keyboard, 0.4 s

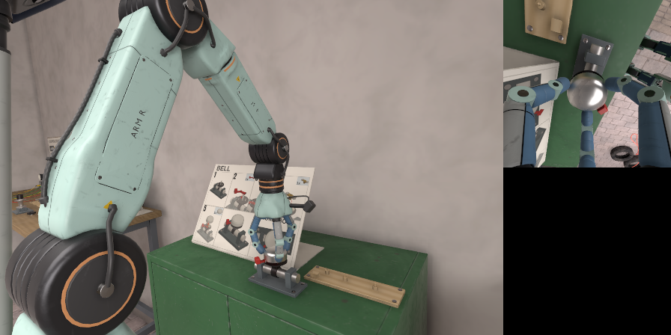R 39 297 674, 0 100 1, -80 1 -60, 55, tips 0 -35 147, 31 18 146, -31 18 147. Base. Camera 387, -1 13 99, 100 7 0

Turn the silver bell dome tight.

> f1 q3 x18 thumb 0 8 -3 index -9 -5 -3 middle 10 -4 -4
